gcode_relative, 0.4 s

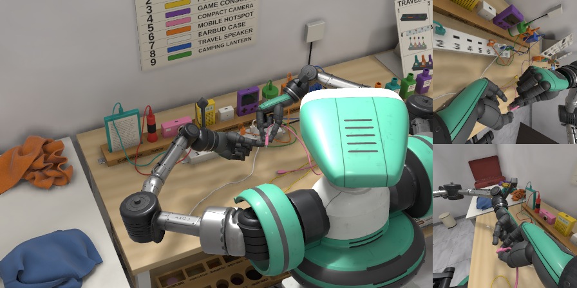R 473 -24 166, -61 39 -69, 53 85 0, 0, tips 14 37 125, 16 56 126, 7 45 63, -10 42 56, -22 42 51. L 471 2 150, -57 -82 -1, -56 38 74, 14, tips 15 -26 124, 15 -67 125, 7 -43 74, -10 -40 66, -22 -39 59. Base. Camera -654 649 1324, 67 -31 -67, -41 -91 1

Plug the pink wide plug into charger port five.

T1 G91 G1 X19.1 Y2.8 Z-6.2 A-6.6 B-4.0 C-8.6 S0.0
T2 G91 G1 X29.1 Y52.0 Z-8.8 A4.2 B-3.8 C-1.1 S13.8
